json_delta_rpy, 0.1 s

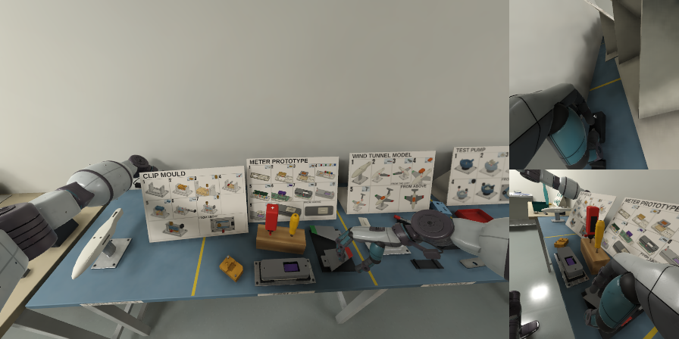R 389 -342 87, -30 30 -91, 71 71 0, 34, tips 21 31 153, 30 85 154, 6 86 154. L 811 378 21, 4 -11 -99, -38 92 -12, 5, tips 24 -40 133, 26 -77 135, 9 -54 93. Base. Camera 133 -3 689, 79 -3 -61, -4 -100 0

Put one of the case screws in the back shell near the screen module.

{"left": {"grip": 0.00}}
